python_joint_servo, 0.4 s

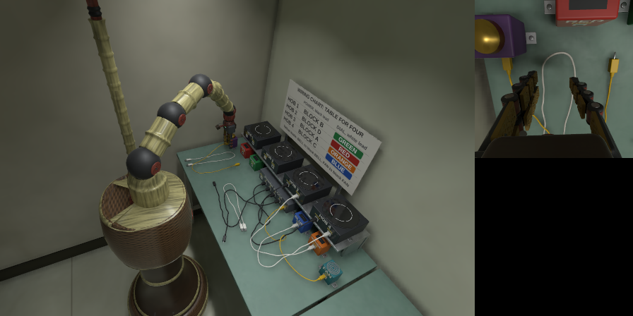R joints -46 58 9 70 -1 40 37, 552 532 99, 4 2 -100, 17 -99 -1, 50. Torso joints 378. Base. Camera 124 -779 1164, 27 71 -65, 95 -30 7
arm.servo_j([-0.800, 1.018, 0.153, 1.218, -0.023, 0.704, 0.648])
arm.gripper.move(0.050)
torso.move(0.378)
base.move(0.000, 0.000, 0.000)

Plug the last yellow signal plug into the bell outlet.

arm.servo_j([-0.694, 0.896, 0.229, 1.382, -0.023, 0.594, 0.522])
